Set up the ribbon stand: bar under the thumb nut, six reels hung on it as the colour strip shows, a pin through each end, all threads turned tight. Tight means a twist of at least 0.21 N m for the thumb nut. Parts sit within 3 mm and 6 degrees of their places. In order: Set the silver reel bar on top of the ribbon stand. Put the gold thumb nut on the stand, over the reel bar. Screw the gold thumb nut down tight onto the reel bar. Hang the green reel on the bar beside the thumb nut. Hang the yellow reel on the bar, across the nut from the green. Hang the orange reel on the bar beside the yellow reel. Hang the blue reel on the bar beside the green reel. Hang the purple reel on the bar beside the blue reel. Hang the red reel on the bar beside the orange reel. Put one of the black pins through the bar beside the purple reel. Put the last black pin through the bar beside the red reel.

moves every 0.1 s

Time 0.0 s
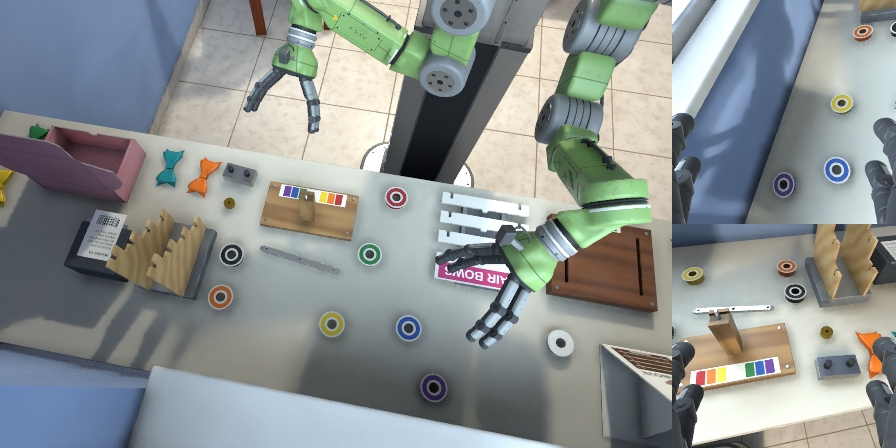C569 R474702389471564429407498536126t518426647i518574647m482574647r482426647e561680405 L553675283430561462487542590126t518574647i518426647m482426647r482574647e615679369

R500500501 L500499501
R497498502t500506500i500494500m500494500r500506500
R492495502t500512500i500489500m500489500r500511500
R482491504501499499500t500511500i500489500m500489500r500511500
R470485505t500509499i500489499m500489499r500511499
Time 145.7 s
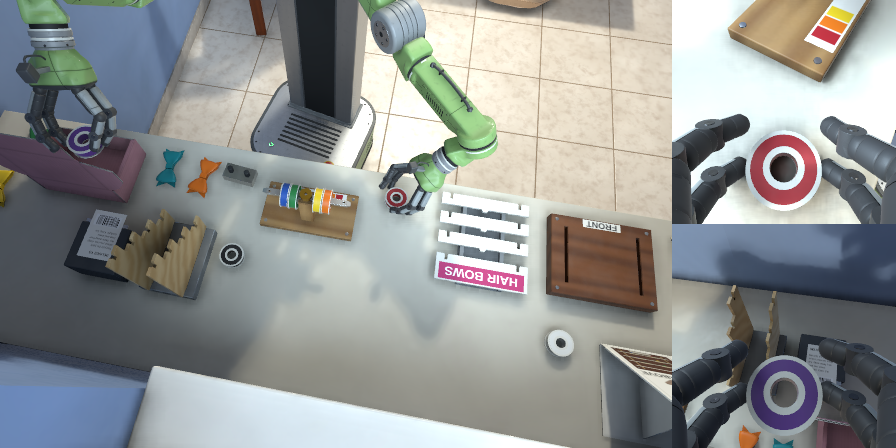C569 R392664351499574433400499501051t519466647i518534647m482534647r482466647e412662453 L539748361437575478468500595052t518534647i518466647m482465647r482536647e538687439

R502503502499501498500m500490498 L499498502
R506507502499502494500r500510498 L499496501m500502500r500497499
R514517503499505488500 L499493500500499501500m500503500
R521526504498507482500 L499490499502498502500
R530535505498509475500 L498488497506493505500
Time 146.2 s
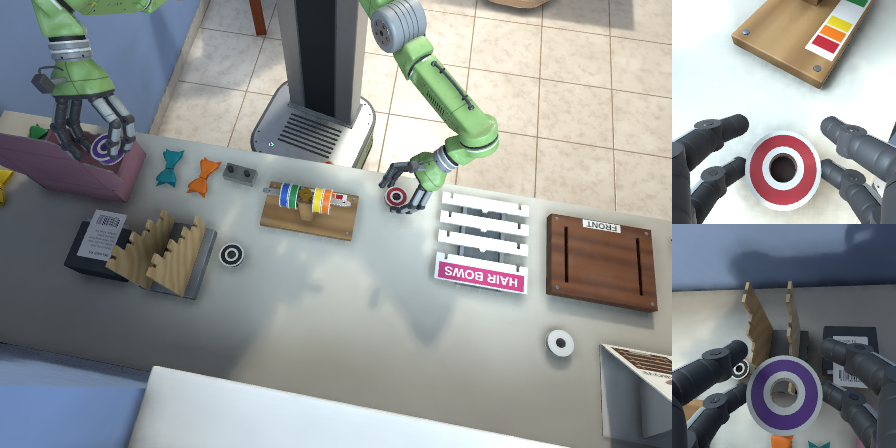C569 R399672351508572431402519509051t519466647i518534647m482534647r482466646e413667456 L539745361436574479465497594052t518534647i518466647m482465647r482535647e538686439

R535540506498511470500 L496486494510488508500m500504499
R539544506499512467500 L494486491516482513500r500497500
R540545506501511466500 L492487488521477517500
R540544505502510466500e505516512 L492487487525473520500r500496499e507495488
R540544505503509466500e505509511 L491487488528472521500e506503492
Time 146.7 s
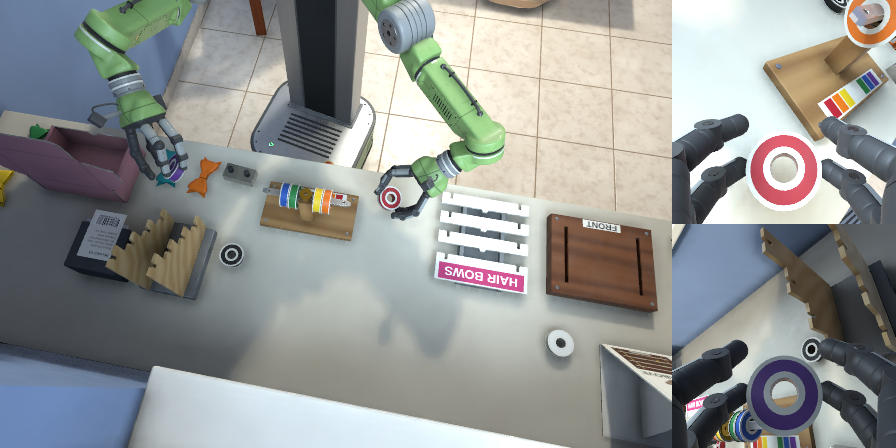C569 R420695353533560427434570527051t519466647i518534647m482534647r482466646e419680468 L535738355426563476440454566052t518534647i518466647m482465646r482535646e542681434

R540544506504509466500 L491486489530472522500e504504494
R539543507505509466500r500510499 L490485490530472523500m500504500r500496500e503503496
R538543506507507467500e504514508 L490485490531473523500e501503497
R537542505508505467500 L489485489531474523500r500495500e500504498
R534539506508504470500e503508502 L487486487531476524500m500505499e498502498
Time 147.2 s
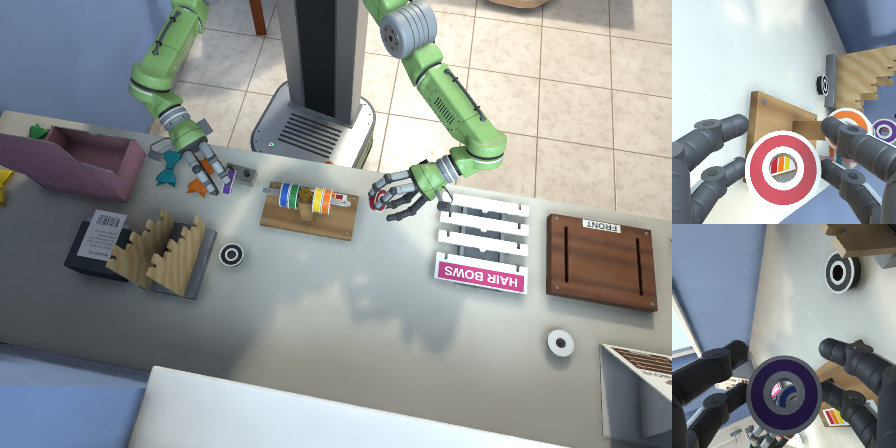C569 R442717355555542428488590543051t519466647i518534647m482534647r482466647e423688476 L530731348417546469452412499052t518534647i518466647m482465647r482535647e543682432

R529534506507503474500 L484489488530477524500e496505500
R520521504505501482500r500511498e502505499 L485489488526480522500e495504501
R513515504503500489500 L486493491522484519500e495503501
R506505502501500494500 L489493494516489513500m500506499
L492496497510494508500
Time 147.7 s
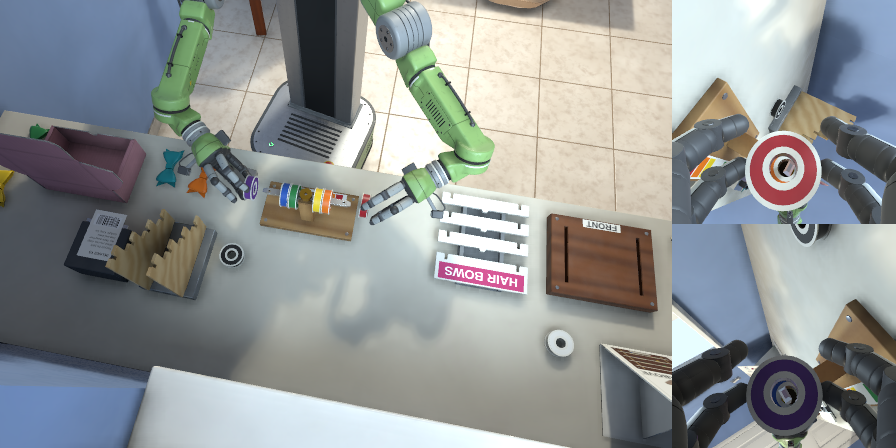C569 R450726356562532429511587549052t519466647i518534647m482534647r482466647e424691476 L523726343414533460488413453052t518534647i518466647m482465646r482535647e540684432

L496497499505497504500
L498498500501499502500
Lr500494499
hold
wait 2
Lm500506500
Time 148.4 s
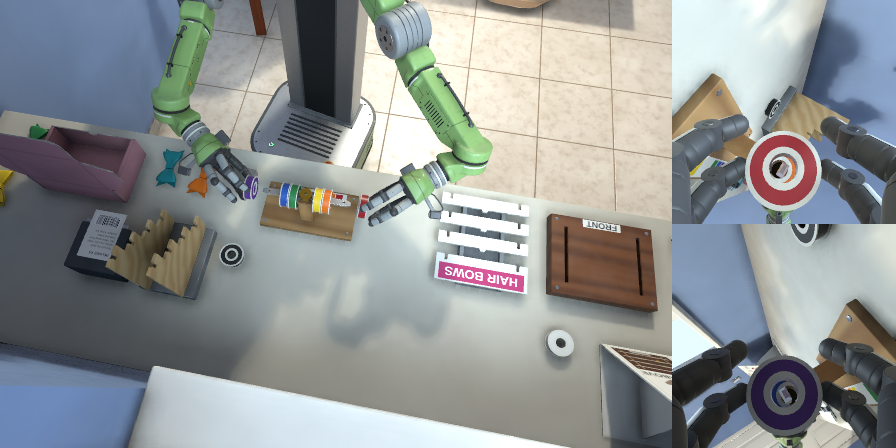C569 R450726356562532429511587549052t519466647i518534647m482534647r482466647e424691476 L522726342414531459492413451052t518534647i518466647m482465646r482535647e540683432

R499499502 L499499502
Lm500507500
hold
Lm500507499r500494499
hold
R501499501 L498499501
R504499500500500501500 L495498502500499499500
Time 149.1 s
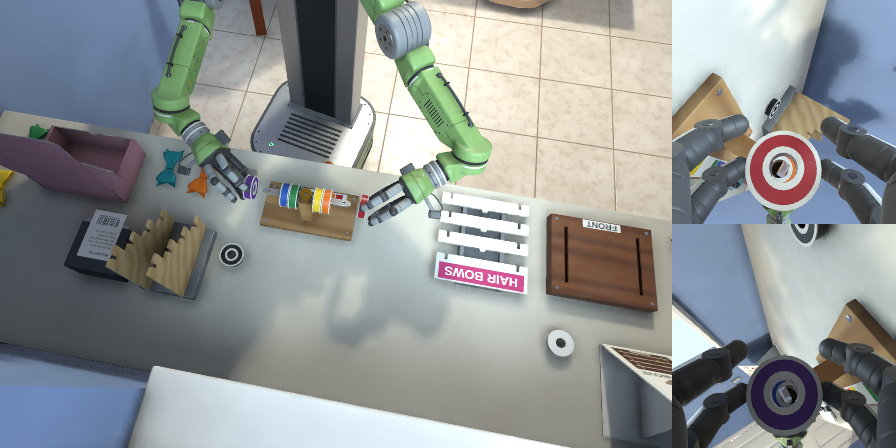C569 R450726356562532429511587549052t519466647i518534647m482534647r482466647e424691476 L522726342414531459492413451052t518534647i518466647m482465647r482535647e540683432

R509499499 L491498503500499498500
R515499498500499502500m500491498 L484498504500499498500m500507498
R521500497 L478499505499499498500r500493499
R524500496 L475499505
R523500497m500490498 L477500505
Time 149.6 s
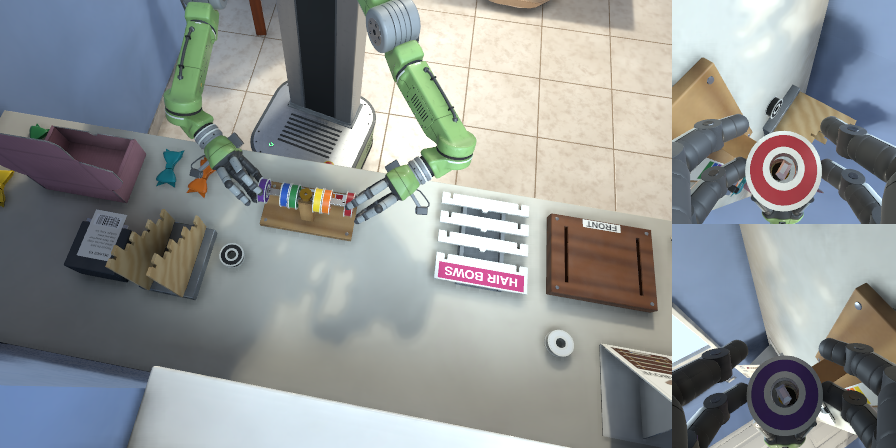C569 R458726354562534429508587549052t519466647i518534647m482534646r482466647e427691474 L513726344416534458490413451052t518534647i518466647m482466646r482535647e534685438

R518500498r500511498 L481500505m500507499
R513500499 L487500504
R508499500 L492500503
R504499501 L495499502
Lm500508499
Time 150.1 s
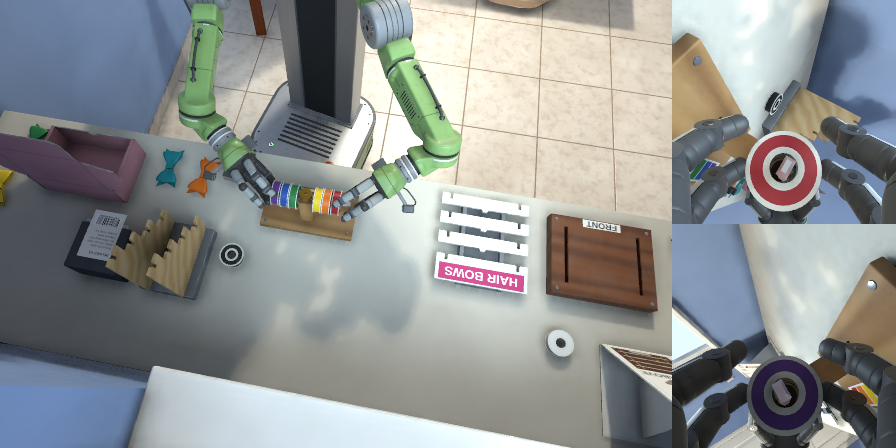C569 R465726353562534429508587549052t519466647i518534647m482534646r482466647e429690473 L507726345416534458490413451052t518534647i518466647m482466646r482535647e531685441

L499499501
Lr500492499
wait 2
Rt500494500i500506500m500495499r500505498 Lt500506500i500494500m500502500r500498500
R500500501t500489500i500511500m500502500r500498499 L499500502t500511500i500489500m500494500r500506500
Rt500484500i500516500m500510501r500490500 Lt500516500i500484500m500486500r500514500
